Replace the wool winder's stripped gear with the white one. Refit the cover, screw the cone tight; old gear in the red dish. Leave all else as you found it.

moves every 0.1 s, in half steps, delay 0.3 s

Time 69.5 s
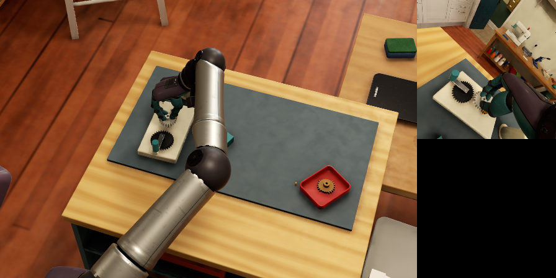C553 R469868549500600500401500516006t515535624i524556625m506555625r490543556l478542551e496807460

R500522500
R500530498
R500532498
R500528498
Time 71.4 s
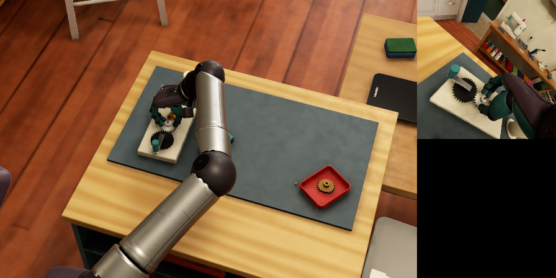C553 R469876549500600501404500527026t515525624i524567625m506566625r490541560l478540554e499808458

R524440487500510500500t500479500i500520500m500523500r500500502
R548444478500522500500i501517500
R577456468500532500500r500500502l501500501
R598474461500538500500i500502500
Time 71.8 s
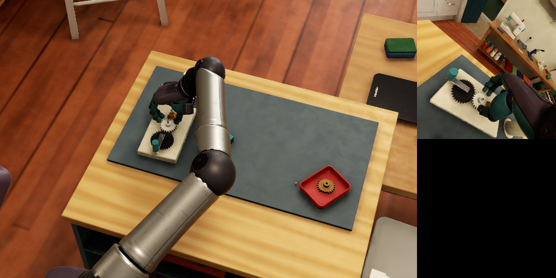C553 R470870548500600500404500529046t515517625i523580625m507577625r490541564l478540558e499805456

R609488457500542500500
R609506457500544500500l500499501
R607522455500542500500e536494435
R590536463500536500500e532504448
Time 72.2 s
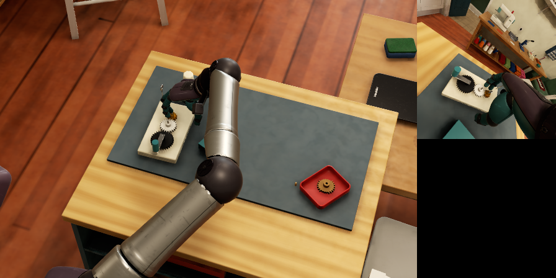C553 R484865543500600501411500547068t515505624i524589625m507588625r490541566l479540559e503799446

R562544473500526500500e526512466
R532540485500516500500
R513524493
hold
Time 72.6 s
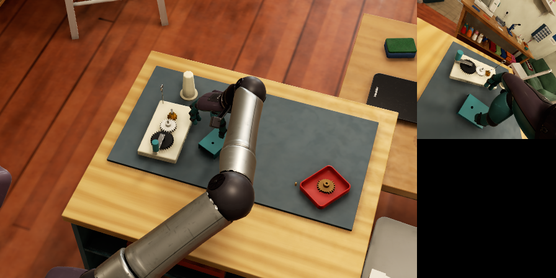C553 R498869537500600500422500563069t515505624i523589625m507588625r490541566l478539560e507798438

hold
hold
hold
hold
